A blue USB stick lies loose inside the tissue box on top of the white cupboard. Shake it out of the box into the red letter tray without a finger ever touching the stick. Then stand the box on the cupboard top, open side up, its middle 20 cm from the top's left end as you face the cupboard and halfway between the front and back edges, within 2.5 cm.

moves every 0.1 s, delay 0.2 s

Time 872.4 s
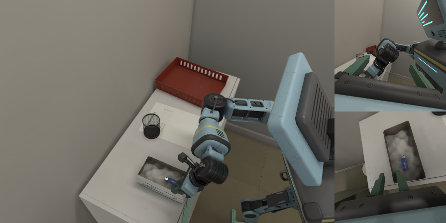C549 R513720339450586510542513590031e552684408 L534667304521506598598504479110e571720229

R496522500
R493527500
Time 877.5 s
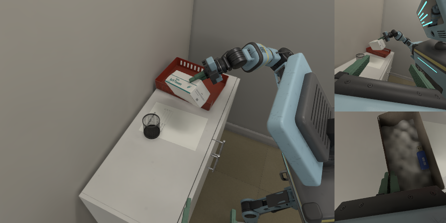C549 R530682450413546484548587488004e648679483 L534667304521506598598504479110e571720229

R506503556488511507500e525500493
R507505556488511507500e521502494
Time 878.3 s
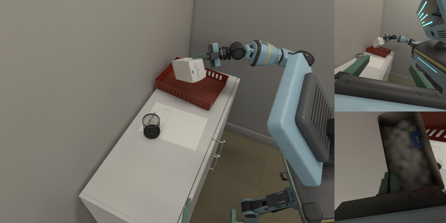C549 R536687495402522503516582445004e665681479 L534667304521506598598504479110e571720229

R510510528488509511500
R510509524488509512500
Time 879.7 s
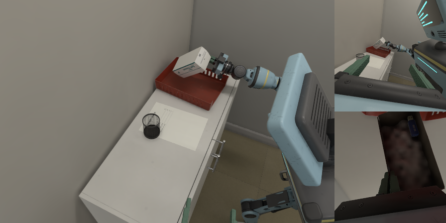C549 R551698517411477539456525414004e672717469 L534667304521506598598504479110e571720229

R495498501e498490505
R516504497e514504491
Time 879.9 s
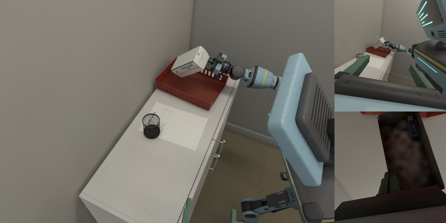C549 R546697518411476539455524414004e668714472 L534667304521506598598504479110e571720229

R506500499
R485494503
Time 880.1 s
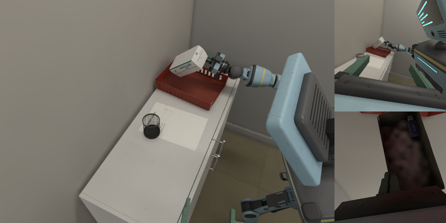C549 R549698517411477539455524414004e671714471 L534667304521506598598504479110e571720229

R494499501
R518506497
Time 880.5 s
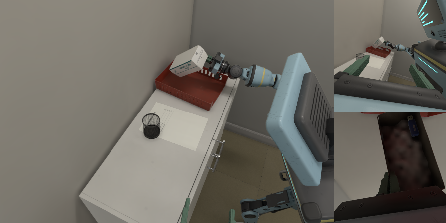C549 R548698518411477539455525414004e669713472 L533668304521506598598504479110e571720229

hold
hold
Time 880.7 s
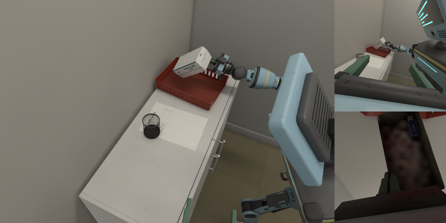C549 R552698517411476539456525414004e673716469 L534667304521506598598505479110e571720229

R500499499499501502500
R500499498497502503500
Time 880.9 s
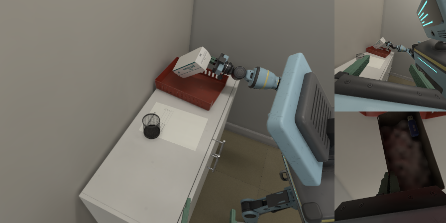C549 R551698517411477539456525414004e673716469 L534667304521506598598504479110e571720229

R498501495495503504500
R498503492493505506500
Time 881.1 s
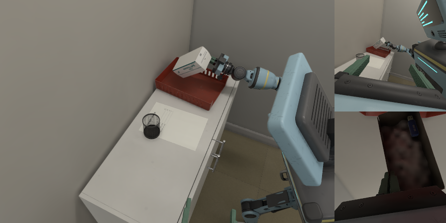C549 R552698516412476541454522414004e673715470 L534667304521506598598504479110e571720229

R502506488492508508500
R507509485493509509500e500500500
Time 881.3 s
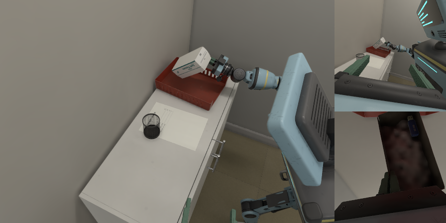C549 R551699515415474546450515415004e673713470 L534667304521506598598504479110e571720229

R516512482498510510500e504502497
R523511479502509511500e507502495
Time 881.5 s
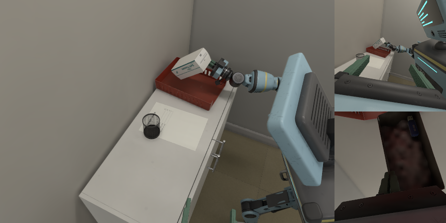C549 R553701512420472553443507418004e673713470 L534667304521506598598504479110e571720229

R524503482505505511500e509504493
R520495487507502510500e509502494
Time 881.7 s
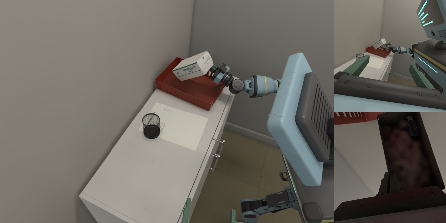C549 R558703507427465559437503423004e674714469 L534667304521506598598504479110e571720229

R513492493506500507500e506498497
R505490498504499505500e500494502
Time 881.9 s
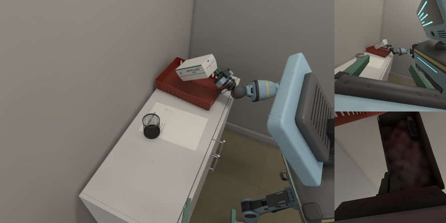C549 R562703504431457558435502424004e676714468 L534667304521506598598504479110e571720229

R491488507
R482487511
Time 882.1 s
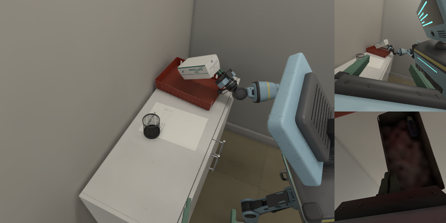C549 R564701504432452556436501423004e677713468 L534667304521506598598504479110e571720229

R496497502
R513507492
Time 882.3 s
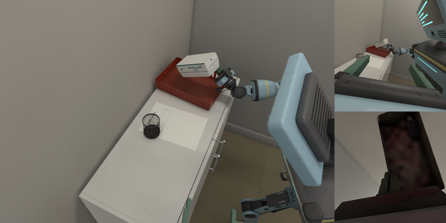C549 R560698506432452556436502423004e673712471 L534667304521506598598504479110e571720229

R504501498
R487492508
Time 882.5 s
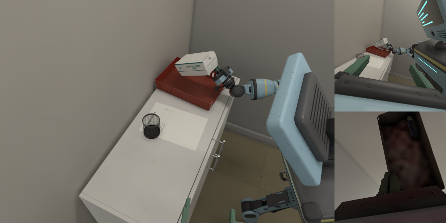C549 R562699504432452556436502423004e676712469 L534667304521506598598504479110e571720229

R495499502
R515509491
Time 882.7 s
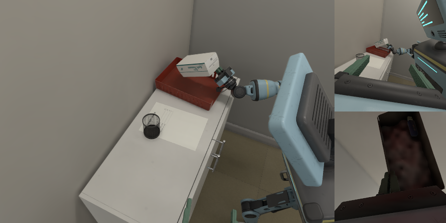C549 R560697506432452556436501423004e673711471 L534667304521506598598505479110e571720229

R517507490e514506489
R507502496500500501500
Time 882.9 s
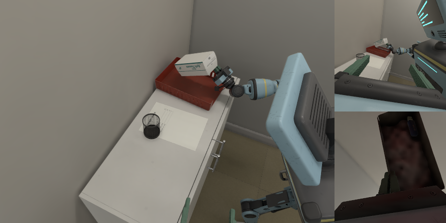C549 R563700504432452556436502424004e676712469 L534667304521506598598504479110e571720229

hold
R498500501
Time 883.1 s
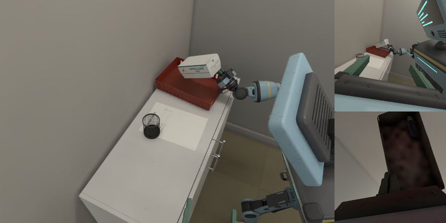C549 R565700503433452556436501423004e677713468 L534667304521506598598505479110e571720229

R500499500
R504500502498501502500
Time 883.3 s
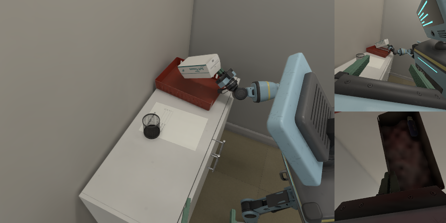C549 R564700503433452556436501424004e677713468 L534667304521506598598504479110e571720229

R506502505495501505500
R509504507491501508500
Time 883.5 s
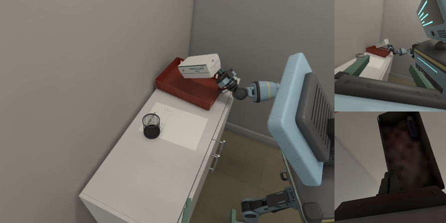C549 R565700504433452557435500424004e677713468 L534667304521506598598504479110e571720229

R513504509488502510500e502504497
R514503509487503511500e500498501
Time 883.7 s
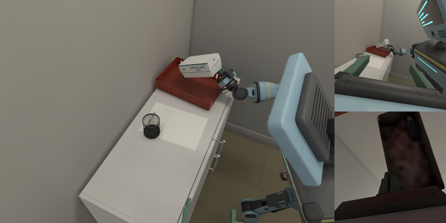C549 R567701505436452561435491425004e678715467 L534667304521506598598504479110e571720229

R511503508487503511500e500502500
R507503505490502509500e499507498
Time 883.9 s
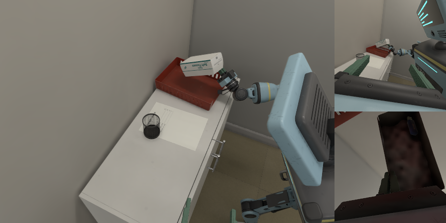C549 R570702507442454567435478428004e678714467 L534667304521506598598504479110e571720229

R501501504493501506500e495502502
R482495508e479487518
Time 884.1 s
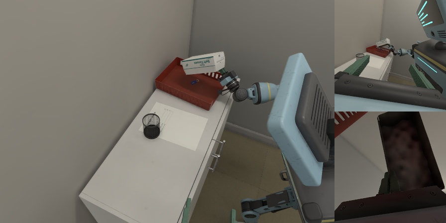C549 R571703509446456571435468431004e677716467 L534667304521506598598504479110e571720229

R469491510499500501500e466476528
R493499501e490479513
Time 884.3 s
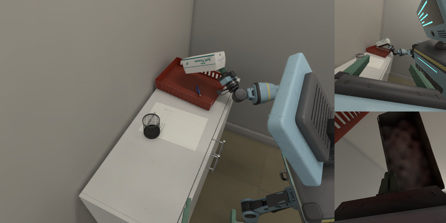C549 R569702510447457573436464432004e674714470 L534667304521506598598505479110e571720229

R522506492e519493492
R508500498e505499498
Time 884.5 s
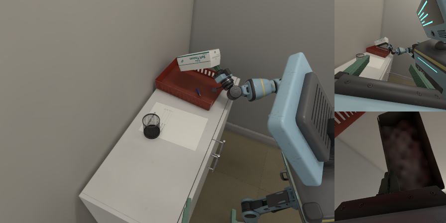C549 R565702511447457573436464432004e670709474 L533667304521506598598504479110e571720229

R479493507e479497512
R492499503e494500503
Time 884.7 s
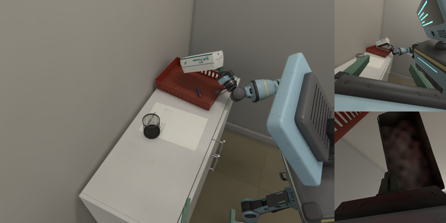C549 R569702510447457573436464432004e672708472 L535667304521506598598505479110e571720229

R523506492e524504486
R528505491
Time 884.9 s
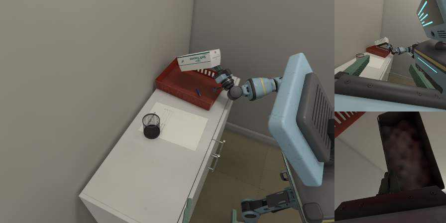C549 R565701511447457573436464432004e670708474 L533667304521506598598504479110e571720229

hold
hold
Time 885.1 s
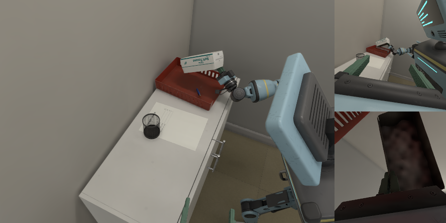C549 R572703509447457573436464432004e676709470 L535667304521506598598505479110e571720229

R498501500
R501499499
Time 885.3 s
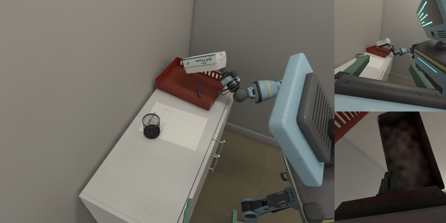C549 R572703509447457573436464432004e676709470 L534667304521506598598504479110e571720229

R500496498503499500500
R497494496506498499500
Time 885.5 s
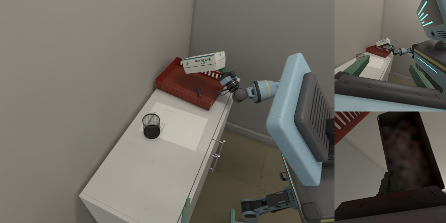C549 R572703509447457573436464432004e676709470 L534667304521506598598504479110e571720229

R495492492509497497500
R494488488513495496500
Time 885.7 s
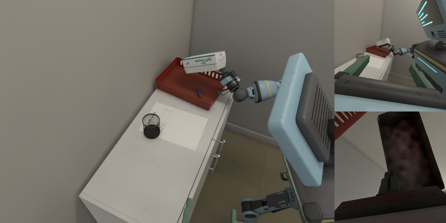C549 R571702508446454570437467430004e676708470 L534667304521506598598504479110e571720229

R493486486515495496500
R491486484516495496500
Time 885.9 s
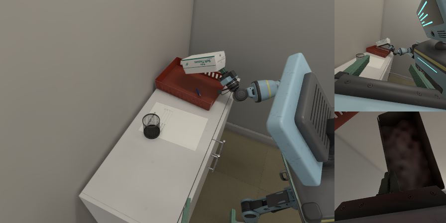C549 R570699506442449564438476425004e676707471 L534667304521506598598504479110e571720229

R490486483517494496500
R490487481517494496500
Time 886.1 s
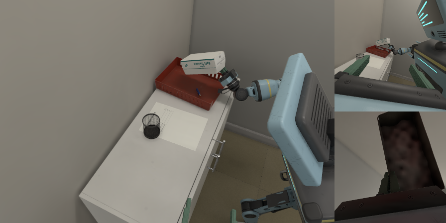C549 R568696502438444555441488420004e676705471 L534667304521506598598504479110e571720229

R490488480516495496500
R489489479516495496500e496495503
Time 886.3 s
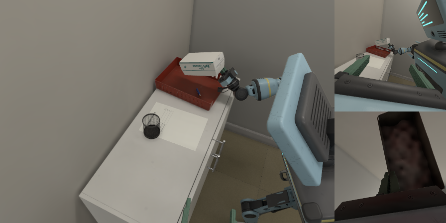C549 R566693498434439544444500417004e676703472 L534667304521506598598504479110e571720229

R488490478517495496500e496496503
R488491477517495496500
